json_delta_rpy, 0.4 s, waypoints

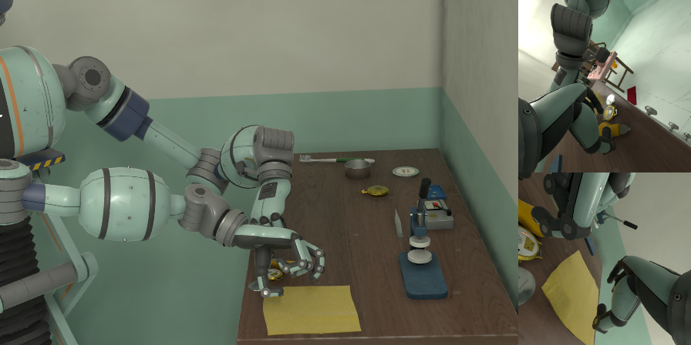R 708 219 44, 65 -12 -75, 53 78 33, 29, tips 16 17 107, 16 78 108, 6 43 74, -10 40 66. L 563 304 27, 30 4 -95, -47 87 -11, 18, tips 17 -24 107, 17 -70 108, 7 -44 74, -10 -40 66. Camera 1538 -554 680, -71 61 -35, 66 75 -6

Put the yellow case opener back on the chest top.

{"right": {"position": {"x": 0.0, "y": 0.1, "z": -0.1}, "thumb": {"thumb_x": 0.0, "thumb_y": -0.1, "thumb_z": 0.0}, "index": {"index_x": 0.0, "index_y": -0.1, "index_z": 0.0}, "middle": {"middle_x": 0.0, "middle_y": 0.2, "middle_z": -0.1}, "ring": {"ring_x": 0.0, "ring_y": 0.0, "ring_z": -0.5}}, "left": {"position": {"x": 1.8, "y": 8.8, "z": -1.1}, "rotation": {"roll": 6.1, "pitch": 2.6, "yaw": -25.6}, "thumb": {"thumb_x": -0.1, "thumb_y": 0.1, "thumb_z": 0.0}, "index": {"index_x": 0.0, "index_y": -0.1, "index_z": 0.0}, "middle": {"middle_x": 0.0, "middle_y": 0.0, "middle_z": 0.1}, "ring": {"ring_x": 0.0, "ring_y": 0.0, "ring_z": -0.4}}}
